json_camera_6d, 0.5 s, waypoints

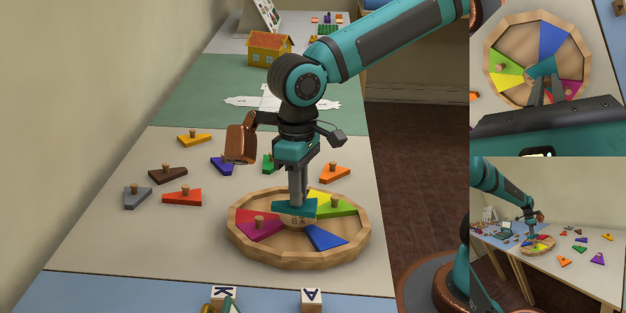R 119 75 1152, 5 93 37, -46 36 -81, 16. Camera 632, 0 -91 -41
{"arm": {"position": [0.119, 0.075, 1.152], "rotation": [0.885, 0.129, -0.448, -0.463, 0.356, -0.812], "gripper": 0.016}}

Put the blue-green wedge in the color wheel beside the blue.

{"arm": {"position": [0.199, 0.100, 1.149], "rotation": [0.657, 0.238, -0.715, -0.751, 0.293, -0.592], "gripper": 0.000}}
